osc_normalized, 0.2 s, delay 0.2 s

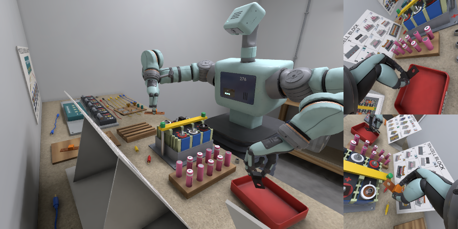R 521 -56 172, 0 0 -100, 55 83 0, 9, tips 13 25 104, 13 55 105, 5 38 53. L 422 309 85, -1 -1 -100, -74 67 0, 10, tips 13 -23 105, 14 -53 105, 6 -38 52. Base. Camera 822 482 378, -54 -77 -34, -82 57 2

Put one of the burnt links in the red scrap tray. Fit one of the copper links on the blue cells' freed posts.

[-0.160, 0.230, -0.015, 0.002, 0.000, 0.321, 1.00, 0.000, 0.000, 0.000, 0.000, 0.000, 0.000, 0.000, 0.000, 0.000, 0.000, 0.000, 0.000, 0.000, 0.000, 0.000, 1.00, 0.006, 0.002, -0.003, 0.000, 0.000, 0.000, 0.000, 0.000, 0.000, 0.000, 0.000, 0.000]
